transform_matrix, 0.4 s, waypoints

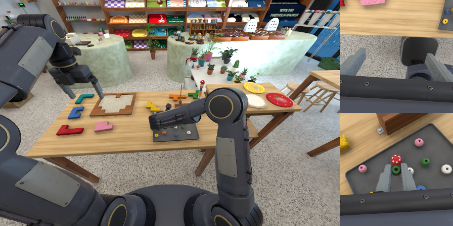R 528 -7 98, 64 -30 -71, -42 -91 0, 16. L 433 342 377, 0 0 -100, 0 -100 0, 110. Camera 53 1 669, 69 -1 -73, -1 -100 0
right matrix: 0.646 -0.421 0.637 0.528 -0.298 -0.907 -0.297 -0.007 0.703 0.002 -0.711 0.098; gripper: 0.016
left matrix: 1.000 0.000 -0.002 0.433 0.000 -1.000 -0.001 0.342 -0.002 0.001 -1.000 0.377; gripper: 0.110

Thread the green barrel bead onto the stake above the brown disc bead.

right matrix: 0.644 -0.423 0.638 0.587 -0.302 -0.906 -0.296 -0.032 0.703 -0.002 -0.711 0.173; gripper: 0.009
left matrix: 1.000 0.000 -0.001 0.433 0.000 -1.000 0.000 0.342 -0.001 0.000 -1.000 0.377
